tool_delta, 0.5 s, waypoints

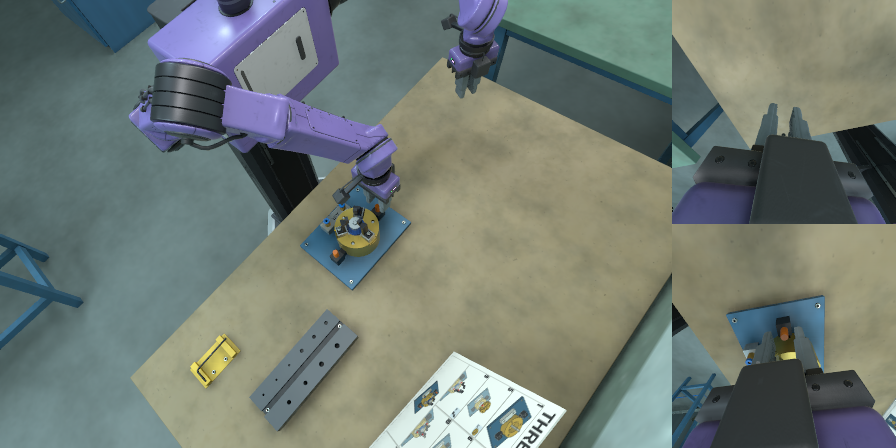R -25 818 432, 0 100 0, 74 0 -67, 30. L 201 767 694, 0 100 0, -93 0 -36, 20. Base. Camera 898, -14 90 42, 99 15 0

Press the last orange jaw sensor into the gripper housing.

R445493412500500500500 L500500500 B500500500
